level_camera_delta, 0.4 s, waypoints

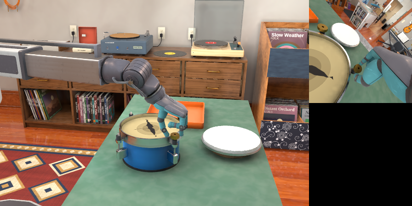R 61 445 931, 0 100 0, 99 0 12, 13, tips 14 26 122, 15 72 123, 6 37 87, -8 31 79, -18 32 70. Base. Camera 592, 0 35 94, 100 0 0

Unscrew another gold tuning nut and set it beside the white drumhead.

R506505501500500500499t501499500i501498500m500499500r500500499l500500500 B500500500
